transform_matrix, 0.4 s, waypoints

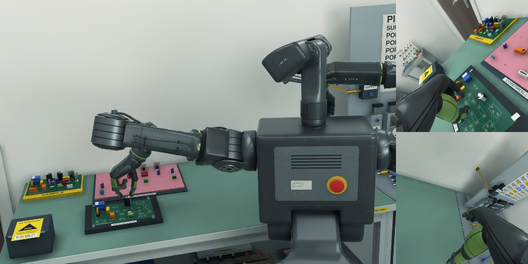R 458 -39 1054, 0 0 -100, 97 -26 0, 96, tips 15 -12 123, 21 106 124, 4 106 125, -13 107 122, -28 104 102. L 216 588 897, -1 -2 -100, 21 -98 2, 10, tips 15 -29 124, 15 -64 125, 6 -44 74, -10 -40 66, -21 -39 59. Base. Camera -1204 83 1559, 94 17 -30, 15 -99 -7
right matrix: 0.258 0.966 0.001 0.458 0.966 -0.258 -0.001 -0.039 -0.001 0.001 -1.000 1.054; gripper: 0.096; thumb: 0.015 -0.012 0.123; index: 0.021 0.106 0.124; middle: 0.004 0.106 0.125; ring: -0.013 0.107 0.122; little: -0.028 0.104 0.102
left matrix: 0.977 0.213 -0.010 0.216 0.212 -0.977 -0.021 0.588 -0.014 0.019 -1.000 0.897; gripper: 0.010; thumb: 0.015 -0.029 0.124; index: 0.015 -0.064 0.125; middle: 0.006 -0.044 0.074; ring: -0.010 -0.040 0.066; little: -0.021 -0.039 0.059
base: 0.000 0.000 0.000

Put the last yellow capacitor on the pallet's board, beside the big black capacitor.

right matrix: 0.258 0.966 0.002 0.459 0.966 -0.258 -0.002 -0.038 -0.001 0.002 -1.000 1.053
left matrix: 0.922 -0.387 -0.008 0.326 -0.387 -0.922 -0.014 0.639 -0.002 0.016 -1.000 0.897; gripper: 0.011; thumb: 0.015 -0.028 0.124; index: 0.015 -0.065 0.126
